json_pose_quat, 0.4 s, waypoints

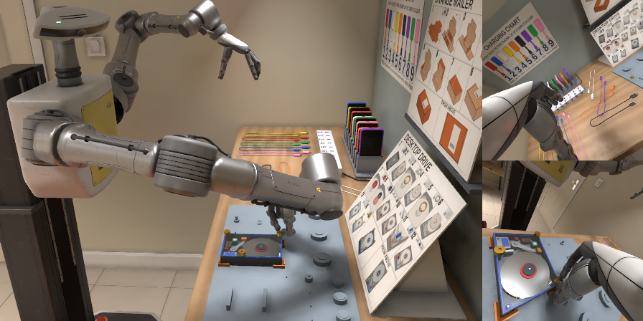R 605 -123 50, -3 3 -100, -62 79 4, 1, tips 18 38 123, 19 62 124, 7 49 67, -11 47 61. L 451 419 335, 0 0 -100, -100 0 0, 104, tips 9 10 133, 25 -112 135, 6 -113 135, -11 -113 131. Base. Camera 605 -1133 662, -9 92 -38, 100 9 -2
{"right": {"position": [0.605, -0.123, 0.050], "rotation": [0.010, 0.327, -0.945, -0.018], "gripper": 0.001, "thumb": [0.018, 0.038, 0.123], "index": [0.019, 0.062, 0.124], "middle": [0.007, 0.049, 0.067], "ring": [-0.011, 0.047, 0.061]}, "left": {"position": [0.451, 0.419, 0.335], "rotation": [0.000, -0.707, 0.707, -0.002], "gripper": 0.104, "thumb": [0.009, 0.010, 0.133], "index": [0.025, -0.112, 0.135], "middle": [0.006, -0.113, 0.135], "ring": [-0.011, -0.113, 0.131]}, "base": [0.000, 0.000, 0.000]}

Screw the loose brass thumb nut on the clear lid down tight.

{"right": {"position": [0.604, -0.124, 0.049], "rotation": [0.009, 0.327, -0.945, -0.018], "gripper": 0.008, "thumb": [0.016, 0.032, 0.123], "index": [0.018, 0.070, 0.124], "middle": [0.007, 0.048, 0.070], "ring": [-0.011, 0.046, 0.063]}, "left": {"position": [0.451, 0.419, 0.336]}}
